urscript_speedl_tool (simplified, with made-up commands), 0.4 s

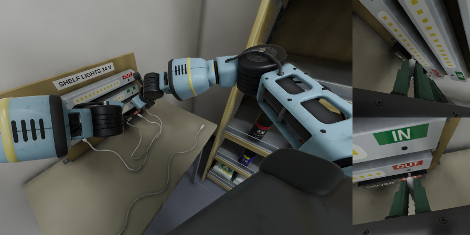R -178 376 492, -48 74 46, 60 -11 79, 11. L -240 337 364, -36 60 71, 25 -67 70, 10. Base. Camera 500, 0 68 73, 100 0 0

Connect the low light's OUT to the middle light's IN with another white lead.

right: speedl(in_tool([0.027, 0.001, 0.025, 0.00, -0.01, 0.00]), a=5)
right: rq_move(255)
left: speedl(in_tool([0.000, 0.000, 0.000, 0.00, 0.00, 0.00]), a=5)
left: rq_move(254)
set_base([0.000, 0.000, 0.000])
